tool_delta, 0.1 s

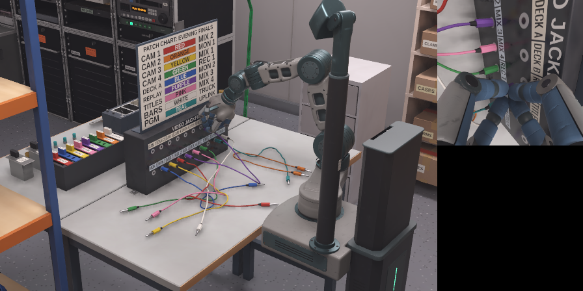R -34 989 2257, -44 81 39, 4 -41 91, 7, tips 0 -16 156, 10 0 153, 0 10 154, -14 0 156. Base. Camera 2016, 0 43 90, 100 0 0

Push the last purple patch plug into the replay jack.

R505504504495506500493t500511494i487500492m500486492r519500489 B500500500
